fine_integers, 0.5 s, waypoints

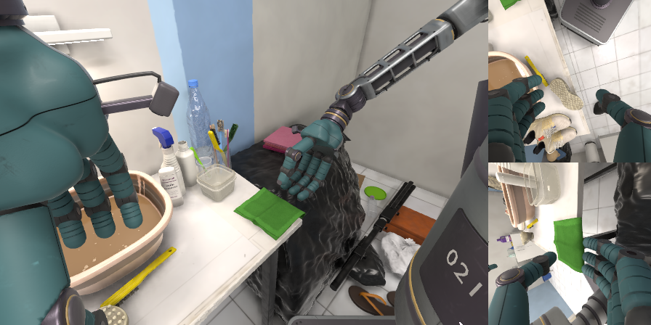R 308 -435 60, 60 51 -61, -47 -39 -79, 61, tips 0 -46 232, 37 43 235, 0 44 235, -37 44 235. L 600 1 287, 0 0 -100, -45 89 0, 126, tips 0 78 232, 37 -76 235, 0 -76 235, -37 -76 235. Camera 425 146 519, 4 -84 -54, -100 -2 -4
30768,-43459,6042,-20613,9584,-4673,6148,0,-4587,23196,3685,4325,23473,0,4391,23507,-3685,4358,23456,60002,120,28735,-7207,30571,24,12585,0,7848,23194,3685,-7595,23466,0,-7567,23465,-3685,-7584,23469

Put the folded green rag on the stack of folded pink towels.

31524,-42676,2448,-20594,9606,-4672,6113,0,-4609,23181,3685,4331,23466,0,4457,23510,-3685,4340,23457,60050,60,28717,-7202,30564,36,12660,0,7889,23192,3685,-7635,23465,0,-7608,23465,-3685,-7600,23462
